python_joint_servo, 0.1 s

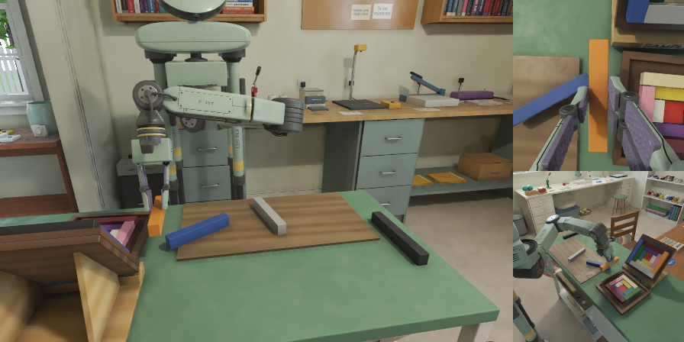R joints -48 95 73 132 97 97 -84, 645 -104 118, 38 1 -93, 2 -100 0, 24. Torso joints 618. Camera 1313 30 450, -92 14 -37, 16 99 -1
arm.servo_j([-0.838, 1.652, 1.272, 2.295, 1.699, 1.702, -1.458])
arm.gripper.move(0.024)
torso.move(0.618)

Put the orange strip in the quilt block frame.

arm.servo_j([-0.724, 1.670, 1.292, 2.319, 1.688, 1.700, -1.536])
arm.gripper.move(0.018)
